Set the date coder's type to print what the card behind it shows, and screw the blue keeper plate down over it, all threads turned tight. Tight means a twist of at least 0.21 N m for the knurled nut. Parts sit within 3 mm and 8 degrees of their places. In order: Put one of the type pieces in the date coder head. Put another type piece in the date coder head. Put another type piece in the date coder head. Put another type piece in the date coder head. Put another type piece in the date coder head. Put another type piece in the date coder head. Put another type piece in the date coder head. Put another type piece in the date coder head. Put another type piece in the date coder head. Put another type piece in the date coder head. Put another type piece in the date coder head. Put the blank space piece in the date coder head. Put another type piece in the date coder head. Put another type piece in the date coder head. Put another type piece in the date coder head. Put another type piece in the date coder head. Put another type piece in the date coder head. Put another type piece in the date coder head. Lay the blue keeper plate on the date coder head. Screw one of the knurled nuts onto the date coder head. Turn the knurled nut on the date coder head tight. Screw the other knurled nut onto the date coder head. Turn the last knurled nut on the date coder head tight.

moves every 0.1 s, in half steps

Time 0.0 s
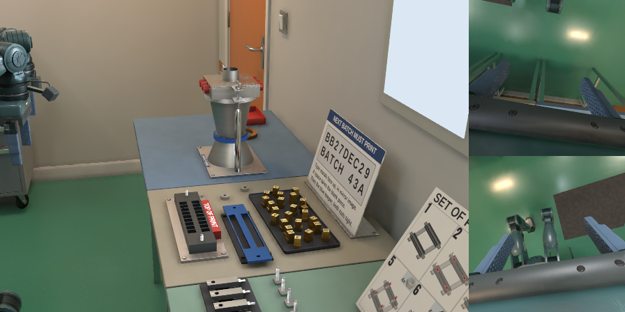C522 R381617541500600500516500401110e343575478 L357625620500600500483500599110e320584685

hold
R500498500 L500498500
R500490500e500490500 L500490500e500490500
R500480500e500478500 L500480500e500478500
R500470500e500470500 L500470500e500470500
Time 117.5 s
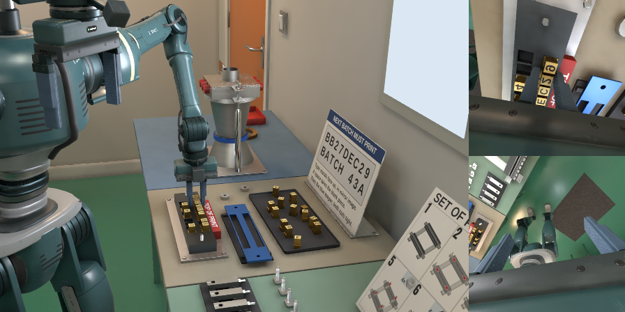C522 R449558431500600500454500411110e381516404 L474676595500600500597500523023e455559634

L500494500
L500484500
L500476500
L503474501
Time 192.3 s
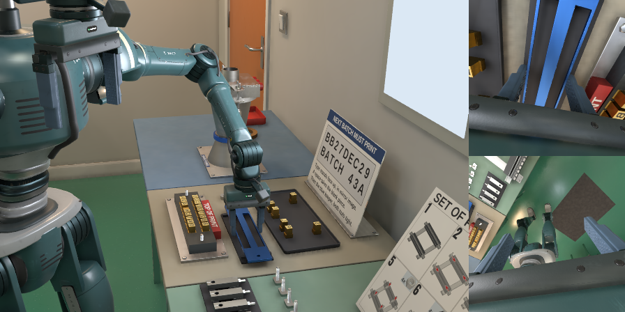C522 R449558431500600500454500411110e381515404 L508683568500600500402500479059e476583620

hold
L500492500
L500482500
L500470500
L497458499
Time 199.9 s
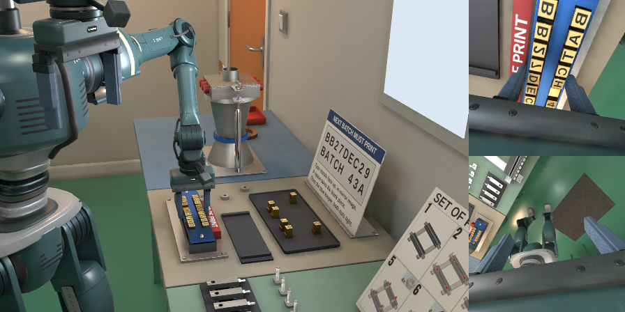C522 R449558431500600500454500411110e381515404 L473677580500600500403500478059e461568632

hold
L497502506
L498502508
L500502507
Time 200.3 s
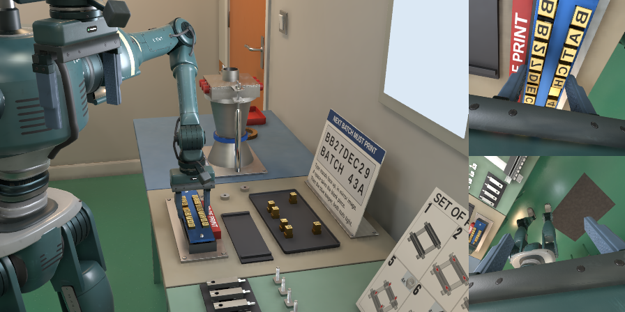C522 R449558431500600500454500411110e381515404 L473677580500600499403500478059e460568632

L502502508
L505504509
hold
L507502508
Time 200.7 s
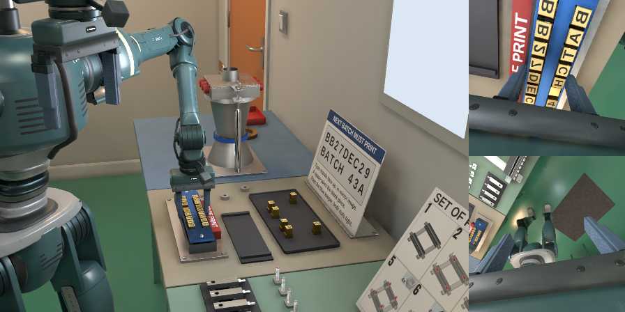C522 R449558431500600500454500411110e381515404 L473677580500600499403500478059e460568632

L506502506
L502504503
L501504502502502499500
L500502500
L500502500500504500500
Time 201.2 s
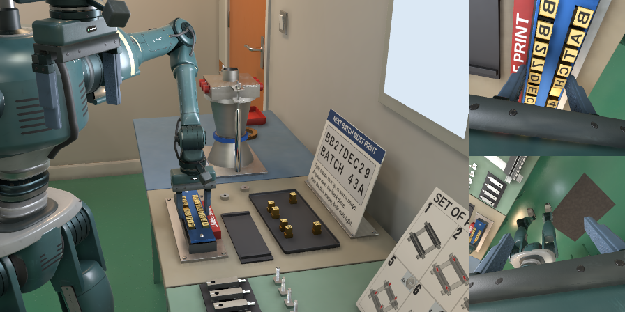C522 R449558431500600500454500411110e381515404 L473677580500600500403500478059e461568632

L500502500500502500500
L500502500500498500500
L502502499500494500500
L501502497500494500500
hold
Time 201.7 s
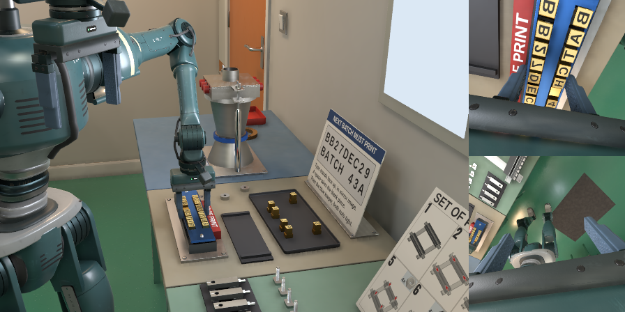C522 R449558431500600500454500411110e381515404 L473677580500600500403500477059e461568632

L502502496
L504502495
L503502494
L502502492
L500502493
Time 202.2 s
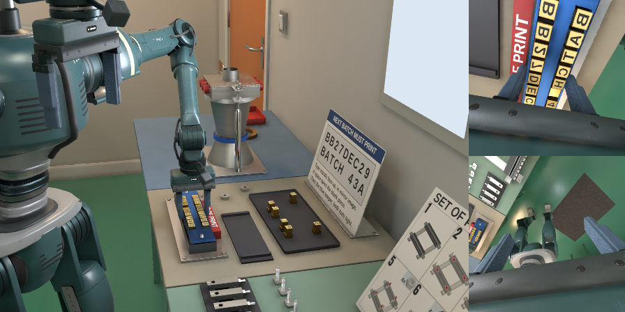C522 R449558431500600500454500411110e381515404 L473677580500600500403500477059e461568632

L499502491
L498500492500496500500
L498500497500500500500
L498500497499502498500
L499500498499506498500
L500498500
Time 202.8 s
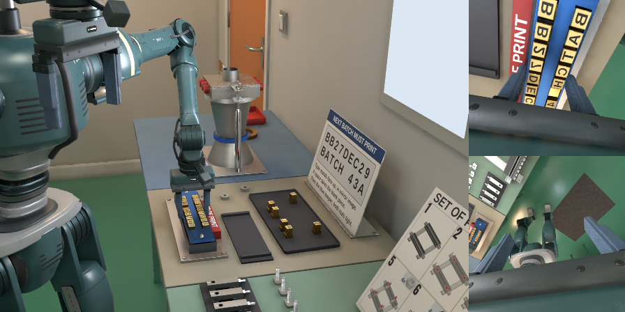C522 R449558431500600500454500411110e381515403 L473677580500600500403501478059e461568632

L501496502
L501494502500498500500
L501496502500494500500
L500500500500494500500
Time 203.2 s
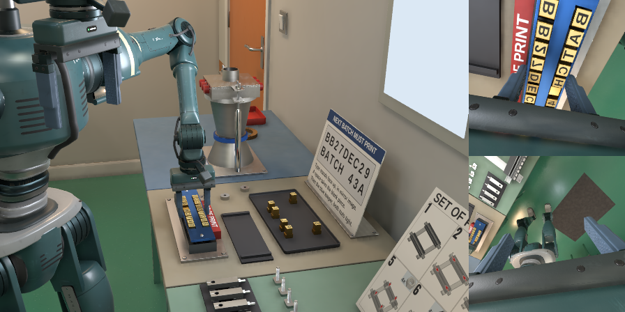C522 R449558431500600500454500411110e381515404 L473676580500600500403500477059e460567632

L500504500
L500504500500498500500
L501502502500504500500
L501500502500510500500
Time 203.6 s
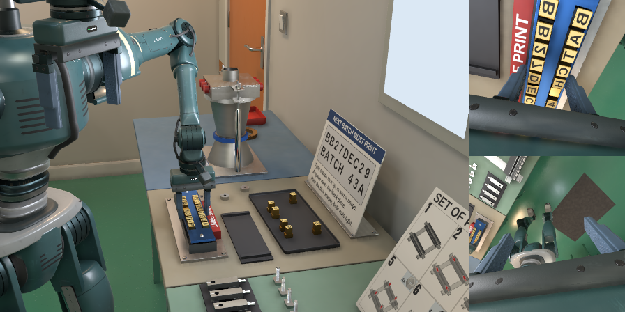C522 R449558431500600500454500411110e381515404 L473677580500600500402500478059e461568632

L501502502500510500500
hold
L500502500500500500500
L500504500502492499500
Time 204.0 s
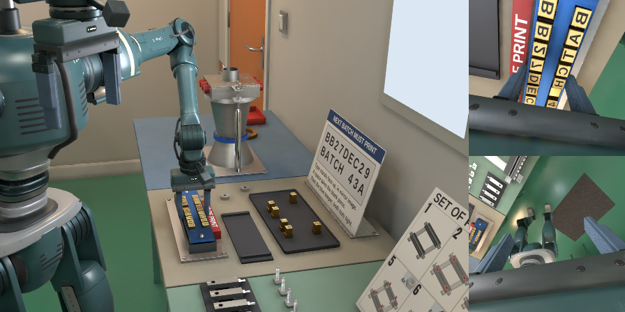C522 R449558431500600500454500411110e381515404 L473677580500600499402500478059e461568632

L502504503
L505502504499494498500
hold
L506502503
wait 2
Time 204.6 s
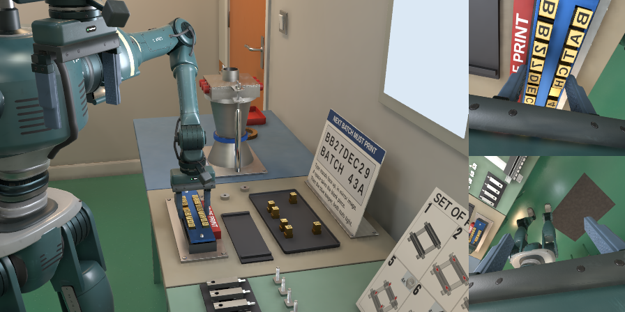C522 R449558431500600500454500411110e381515404 L473677580500600499403500477059e461568632

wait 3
L504502502
L502502503
hold
L499502503
L497502506
hold
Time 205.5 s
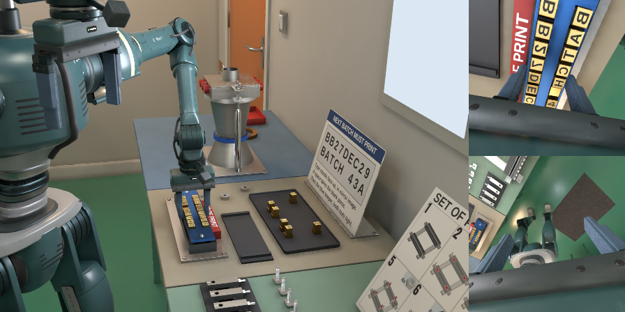C522 R449558431500600500454500411110e381515404 L473677580501600499403500477059e460568632

L495504507
L493504508
L492504509
L491502512
L494504510503498501500
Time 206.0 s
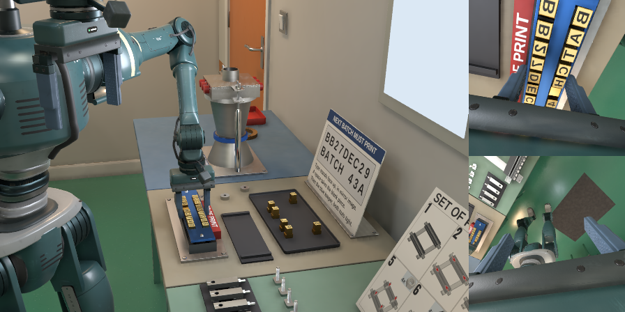C522 R449558431500600500454500411110e381515403 L473677580501600499403501477059e460567632

L497504506504500502500
L497504506504502502500
L500502504503504501500
L502498503
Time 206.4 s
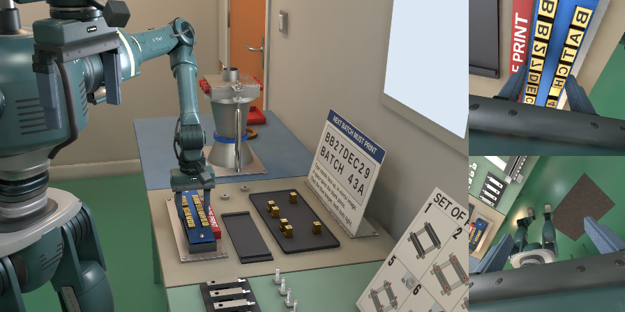C522 R449558431500600500454500411110e381515404 L473677580500600499402500478059e460568632

L499496503
L498498504503500501500
L498502504
hold
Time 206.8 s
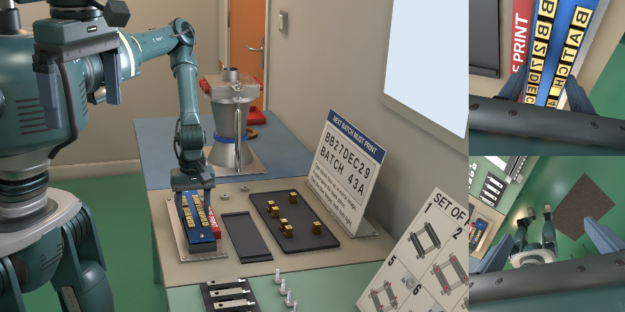C522 R449558431500600500454500411110e381515404 L473677580500600500402500478059e461568632

L498504501
L498504501
L498504501502500499500
hold
hold
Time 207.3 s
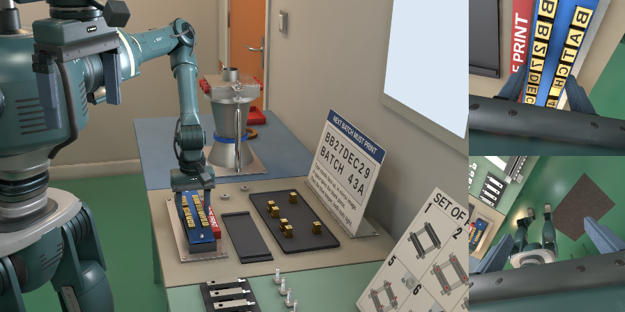C522 R449558431500600500454500411110e381515404 L473677580500600500402500478059e461568632

L498502501
hold
hold
L501502502
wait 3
L502504503
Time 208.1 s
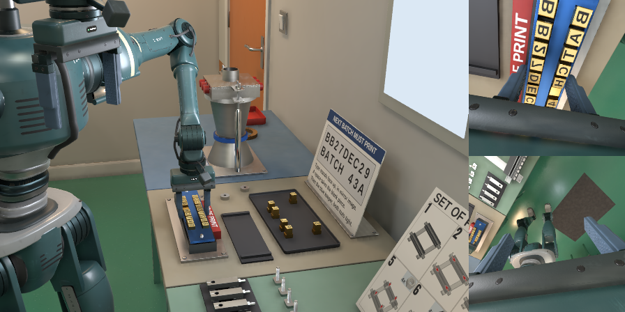C522 R449558431500600500454500411110e381515404 L473677580500600500402500478059e461568632

L505502504
hold
L507502505
L508502507
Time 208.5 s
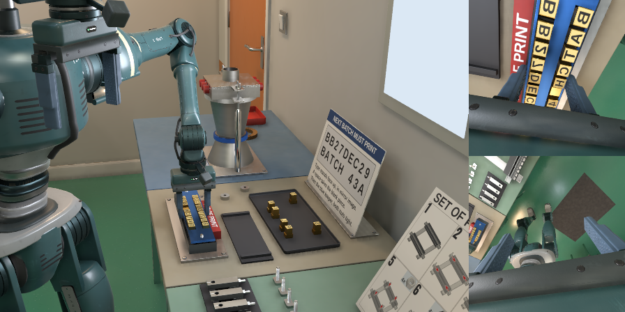C522 R449558431500600500454500411110e381515404 L473677580500600500403500478059e461568632

L509502504
hold
L508504502
L504504500
L503502498
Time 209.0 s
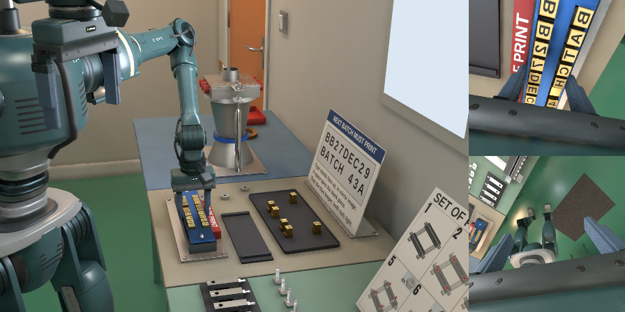C522 R449558431500600500454500411110e381515404 L473677580500600500403500478059e461568632

L501502497
L499502498
hold
L497502499
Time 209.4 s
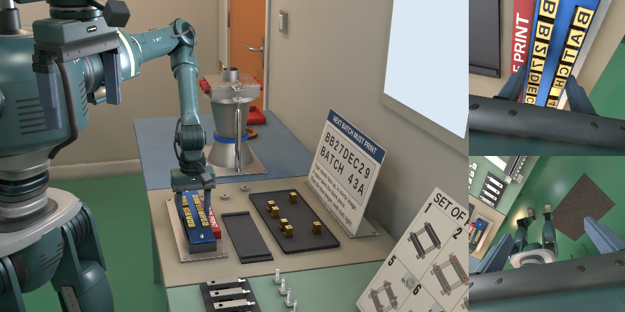C522 R449558431500600500454500411110e381515404 L473677580500600501403500478059e461568632

hold
hold
L499502498
L500502496
hold
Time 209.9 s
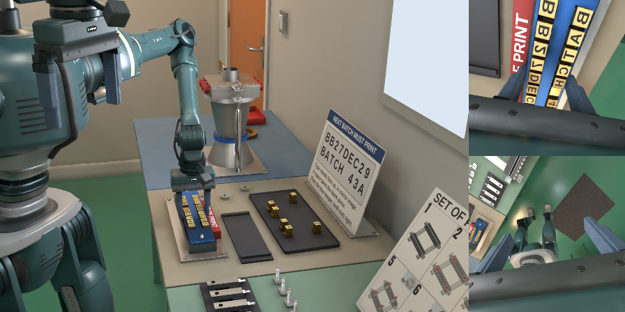C522 R449558431500600500454500411110e381515404 L473677580500600501402500478059e461568632

L499502494
L498502492
hold
L498502497
L498502497498502501500
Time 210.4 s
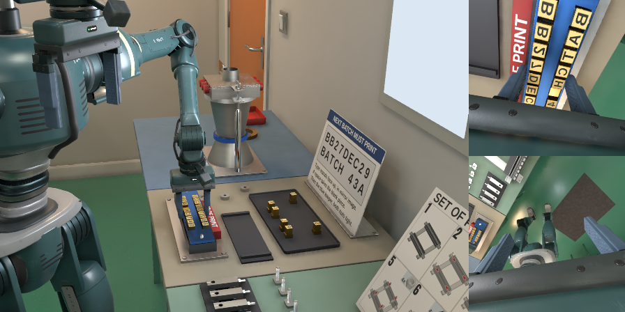C522 R449558431500600500454500411110e381515404 L473677580500600501402500478059e461568631

L497502495498504501500
L497500495499504498500
hold
L495502496
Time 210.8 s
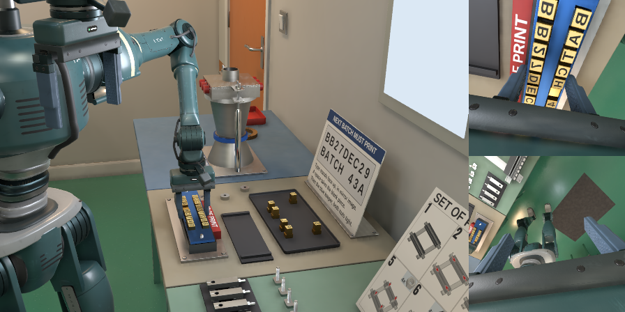C522 R449558431500600500454500411110e381515404 L473677580500600501402501478059e461568632

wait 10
L496502493
L494502494
hold
L494500494
L495498496
L498494497498502501500
L499496498
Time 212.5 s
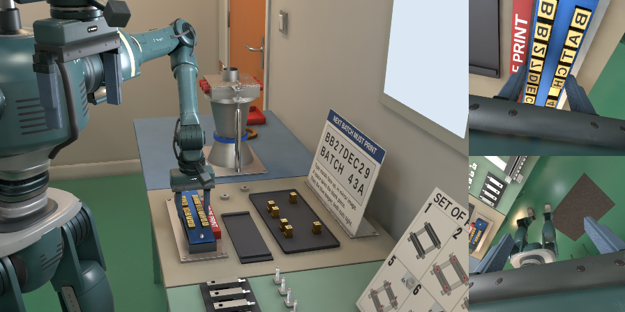C522 R449558431500600500454500411110e381515404 L473676580500600501403500478059e461568632

hold
L500502500
L499504498
hold
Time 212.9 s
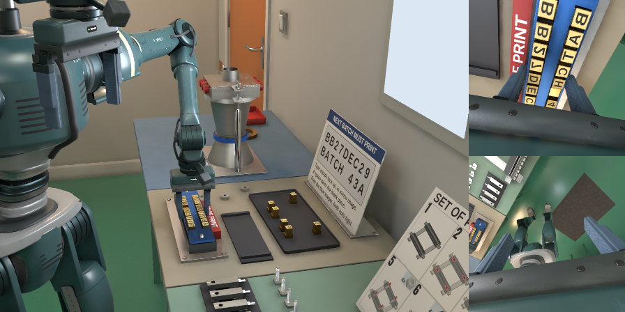C522 R449558431500600500454500411110e381515404 L473677580500600500402500478059e461568632

L499502498
L500502500
hold
hold
hold
hold
L501502502
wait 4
L500500500500500500500
hold
hold
hold
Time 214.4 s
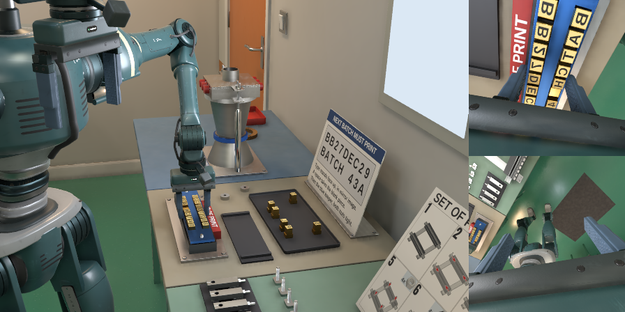C522 R449558431500600500454500411110e381515404 L473677580500600500402500478059e461568632

L500500500500500500510
hold
hold
hold
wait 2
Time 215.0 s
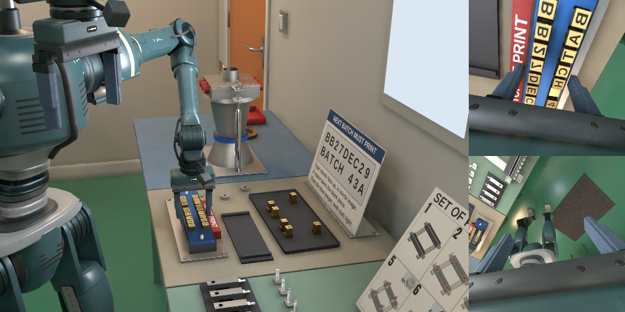C522 R449558431500600500454500411110e381515404 L473677580500600500402500478069e461568632

L500494500
L501488502
L501478502502500499500
L502470503502496499500
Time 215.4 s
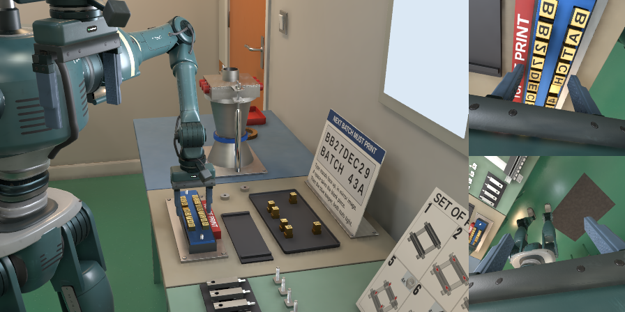C522 R449558431500600500454500411110e381515404 L473674580500600501402500478069e460566632

L508476518500482500500
L519484540500462500473
L530492568499438498500
L542498591499416498500
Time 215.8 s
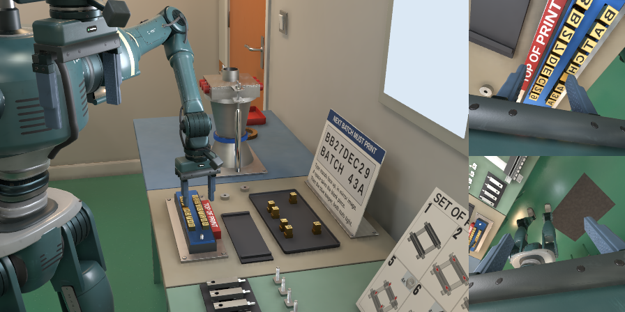C522 R449558431500600500454500411110e381515404 L477670589500600501413501451057e454559634

L548500606500402500500
L552500613500396500500
L549500604499402498500e480494505
L543502593499412498500
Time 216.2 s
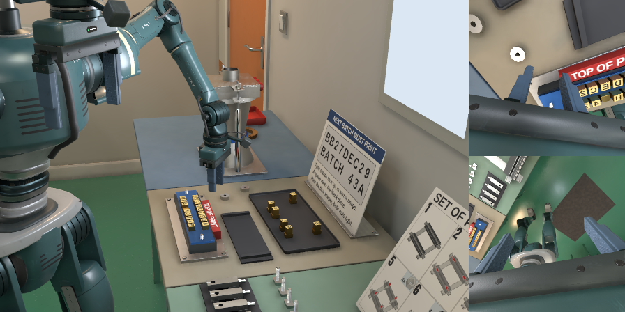C522 R449558431500600500454500411110e381516404 L488670613500600500471500404042e449555635

L530518568500436500500
L519536545500460500500
L508540518500482500500
L503532505
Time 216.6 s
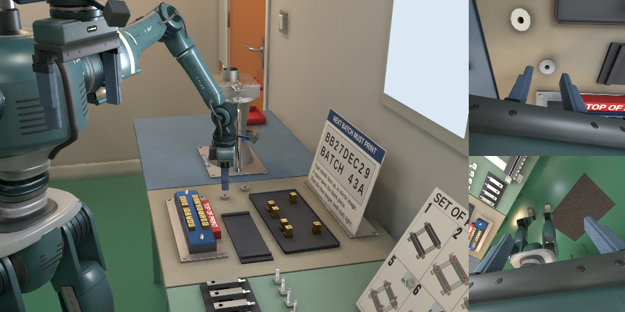C522 R449558431500600500454500411110e381516404 L493676623500600500506500400042e452559635

L500518500
hold
hold
L499500498
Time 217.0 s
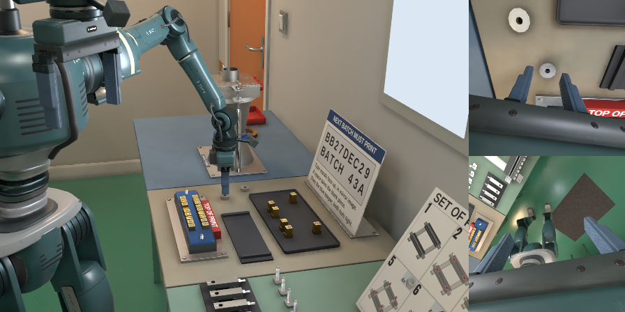C522 R449558431500600500454500411110e381516404 L493678623500600500505500400042e453560634

L499502498
L499510498
L499518498
L499522498
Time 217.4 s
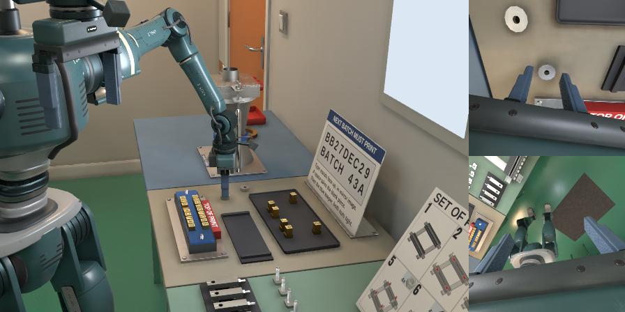C522 R449558431500600500454500411110e381516404 L493680623500600500505500400042e454561634

L499522498
L500518500
L501512502502500499460
L500506500500500500460
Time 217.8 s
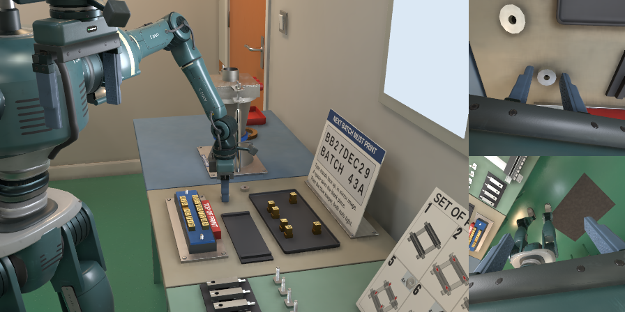C522 R449558431500600500454500411110e381516404 L493684623500600501505501400041e457564633

L500502500500500500460
L500500500
hold
hold
L500496500
